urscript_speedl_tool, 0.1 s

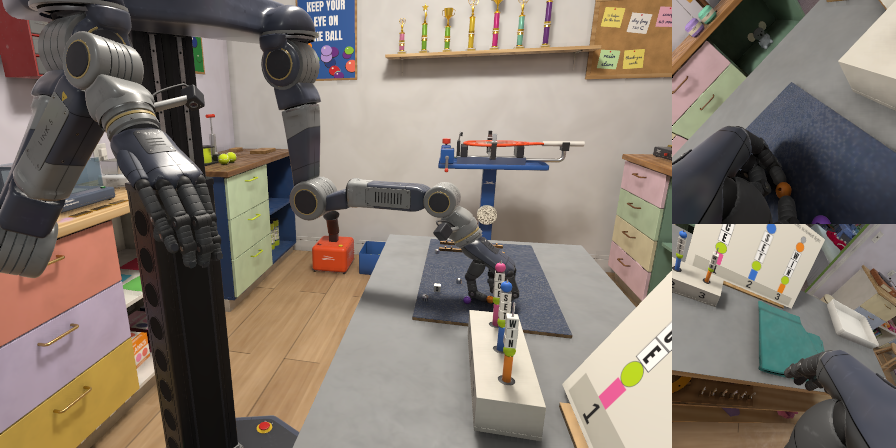R -188 163 500, 0 100 0, 75 0 -66, 96, tips 15 -12 123, 21 106 124, 4 106 125, -13 107 122, -28 104 102. L 311 408 807, 0 100 0, -89 0 46, 4, tips 18 -32 106, 18 -58 107, 7 -43 72, -10 -40 64, -21 -39 58. Base. Camera 412, 0 28 96, 100 2 0

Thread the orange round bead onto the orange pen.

speedl(in_tool([0.000, 0.000, 0.000, 0.00, 0.00, 0.00]), a=5) # right
rq_move(0) # right
set_thumb([0.000, 0.000, 0.000]) # right
set_index([0.000, 0.000, 0.000]) # right
set_middle([0.000, 0.000, 0.000]) # right
set_ring([0.000, 0.000, 0.000]) # right
set_little([0.000, 0.000, 0.000]) # right
speedl(in_tool([0.000, 0.000, 0.000, 0.00, 0.00, 0.00]), a=5) # left
rq_move(254) # left
set_thumb([0.000, 0.000, 0.000]) # left
set_index([0.000, 0.000, 0.000]) # left
set_middle([0.001, -0.001, -0.018]) # left
set_ring([0.000, 0.000, 0.000]) # left
set_little([-0.001, -0.011, 0.000]) # left
set_base([0.000, 0.000, 0.00])
